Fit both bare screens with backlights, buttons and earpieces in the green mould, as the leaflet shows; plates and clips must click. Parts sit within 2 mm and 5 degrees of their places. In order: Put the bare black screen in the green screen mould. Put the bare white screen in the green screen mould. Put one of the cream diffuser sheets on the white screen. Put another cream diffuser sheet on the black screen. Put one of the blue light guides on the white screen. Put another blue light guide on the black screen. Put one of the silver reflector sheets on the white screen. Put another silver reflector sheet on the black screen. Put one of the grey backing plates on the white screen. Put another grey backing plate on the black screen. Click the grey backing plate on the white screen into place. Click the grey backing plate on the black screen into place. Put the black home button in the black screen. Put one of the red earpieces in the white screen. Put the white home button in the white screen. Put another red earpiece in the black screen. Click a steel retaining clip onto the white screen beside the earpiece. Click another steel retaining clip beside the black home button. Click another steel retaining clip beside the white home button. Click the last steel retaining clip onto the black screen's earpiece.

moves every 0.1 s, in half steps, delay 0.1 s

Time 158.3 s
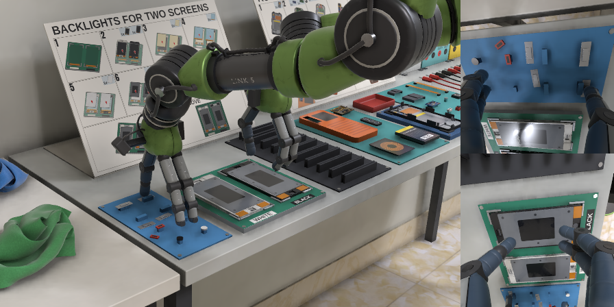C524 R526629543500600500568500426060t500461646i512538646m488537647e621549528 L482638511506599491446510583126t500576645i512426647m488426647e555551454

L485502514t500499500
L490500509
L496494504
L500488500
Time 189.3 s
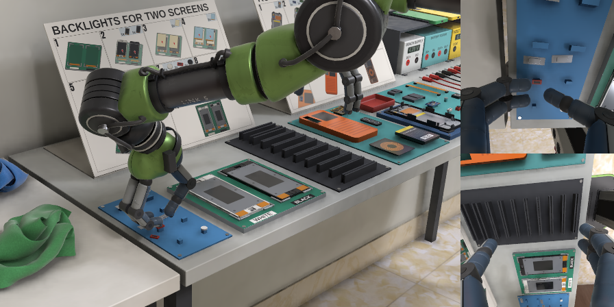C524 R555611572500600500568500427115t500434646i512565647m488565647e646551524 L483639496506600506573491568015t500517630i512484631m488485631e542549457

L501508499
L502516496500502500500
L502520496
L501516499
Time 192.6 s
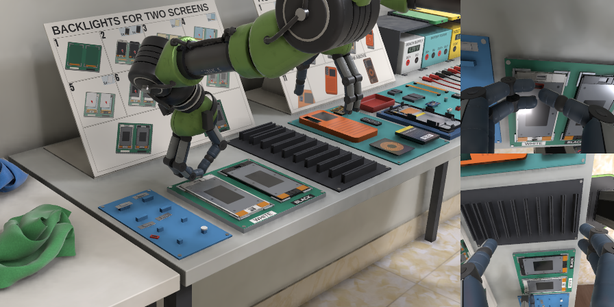C524 R555611572500600500568500427115t500434646i512565647m488565647e646551524 L496638537506600505573492567002t500510629i512488631m488494629e538547470

hold
hold
hold
hold
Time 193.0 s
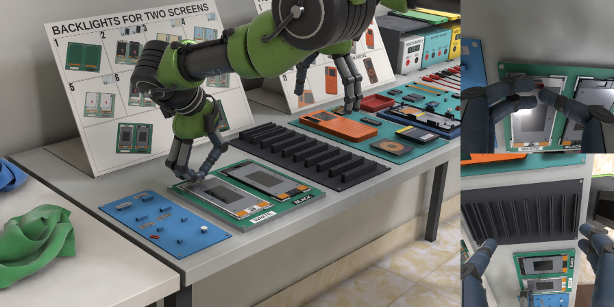C524 R555611572500600500568500427115t500434646i512565647m488565647e646551524 L496639538506600506573491567002t500510629i512488631m488494629e537547470

L500504500500492500500
L500510500499486501500
L500512500499486501500
L501510499
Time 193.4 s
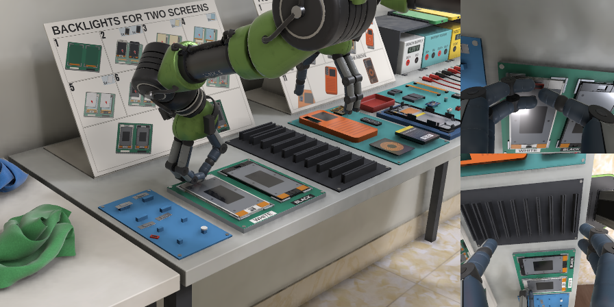C524 R555611572500600500568500427115t500434646i512565647m488565647e646551524 L496640538506600506570492571002t500510629i512488631m488494629e538547470

L501506499
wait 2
Lt500498499i500504498
Lt500499499i500501499
Lt500501500i500499500m500499500
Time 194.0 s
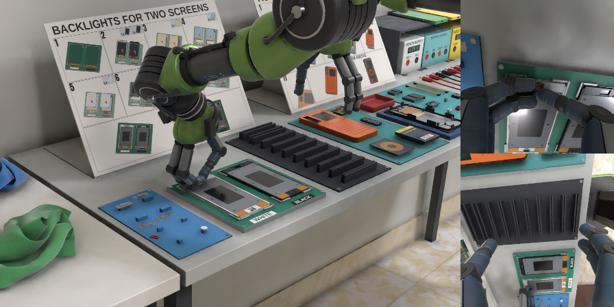C524 R555611572500600500568500427115t500434646i512565647m488565647e646551524 L496641538506600506569492572002t500510629i512489631m488494629e538547470

Lt500502500i500498500m500498500
Lt500504500i500496500m500496500
Lt500506500m500493501
Lm500493501
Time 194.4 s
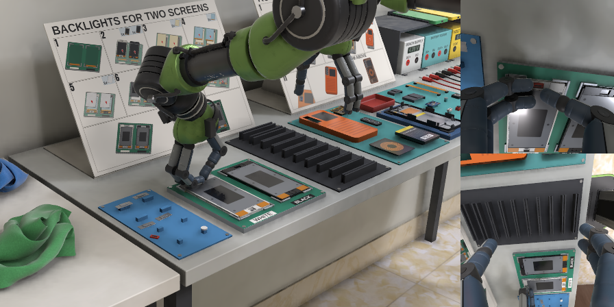C524 R555611572500600500568500427115t500434646i512565647m488565647e646551524 L496641538506600506569492572010t500514629i512485631m488490629e538547470

Lm500495501
L501498499
L501492499
L502484496i500501500
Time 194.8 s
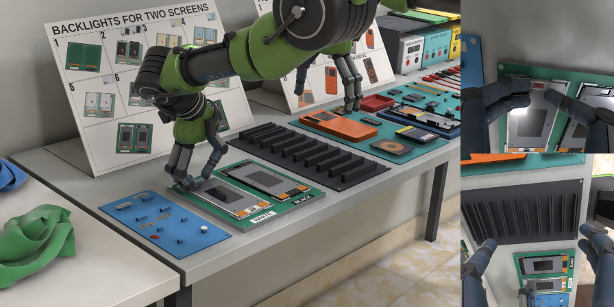C524 R555611572500600500568500427115t500434646i512565647m488565647e646551524 L496641538506600506569492572015t500517629i512485631m488485630e538547470

L504470480500498500500t500497499i500502499m500501500
L506462456499498501500t500499500i500501500m500500501
L510468420497496503500
L516482390496494504500
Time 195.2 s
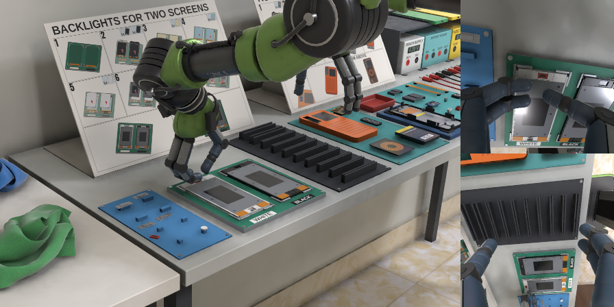C524 R555611572500600500568500427115t500434646i512565647m488565647e646551524 L496636532505600505568493573013t500515629i512486631m488485631e543549464

L518494369494492505500m500501500
L518498361494492505500
L517500362491494505500
L515504372491494505500
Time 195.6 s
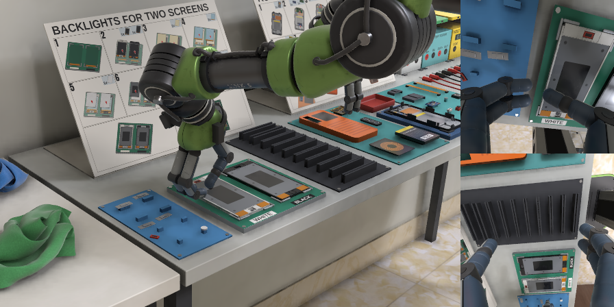C524 R555611572500600500568500427115t500434646i512565647m488565647e646551524 L499635509502600503565497576013t500516629i512486631m488486631e557551453

L512516401
L510528437497496503500
L504526469
hold
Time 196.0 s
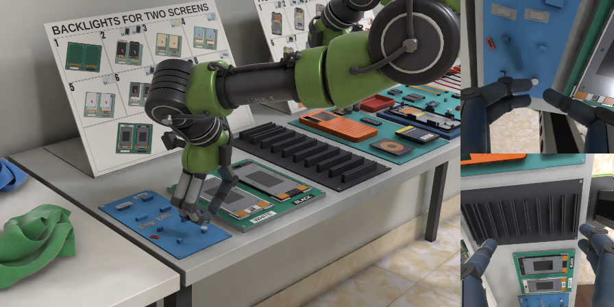C524 R555611572500600500568500427115t500434646i512565647m488565647e646551524 L500639496500600501563499578013t500516629i512486631m488486631e563551450

L502504496
hold
hold
hold
L501508499499500501500
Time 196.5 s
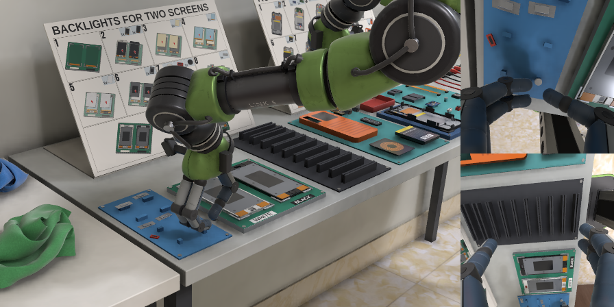C524 R555611572500600500568500427115t500434646i512565647m488565647e646551524 L501639495500600500563500578013t500516629i512486631m488486631e563551450

L501516499
L500520500
L500516500500502500500
L501510499
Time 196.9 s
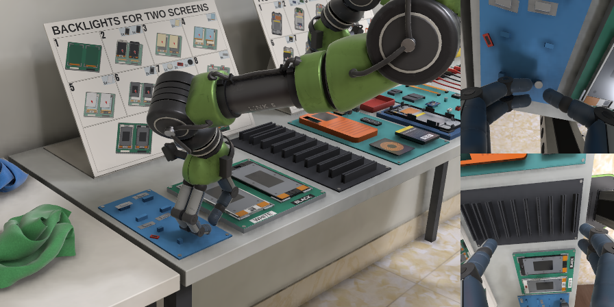C524 R555611572500600500568500427115t500434646i512565647m488565647e646551524 L500642495499600499563501578013t500516629i512486631m488486631e562551450

L504506499
hold
hold
L501500499
